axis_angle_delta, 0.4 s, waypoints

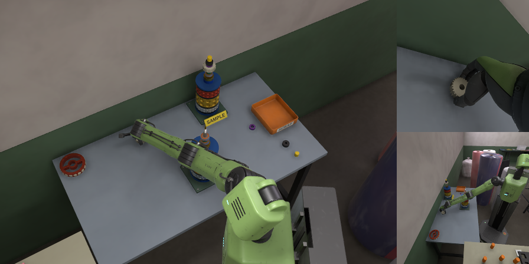R 492 -653 18, 0 0 -100, 13 -99 0, 51, tips 15 13 125, 24 79 126, 6 78 126, -10 40 66. Base. Camera 203 430 1590, 1 -58 -81, -100 -5 2

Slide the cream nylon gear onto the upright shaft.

position: 0.0 0.0 0.0; gripper: 3.4; thumb: 0.2 2.0 -0.3; index: -0.1 -0.9 -0.1; middle: 0.0 -0.9 -0.3; ring: 0.0 0.0 -0.3
base: 0.0 0.0 0.0
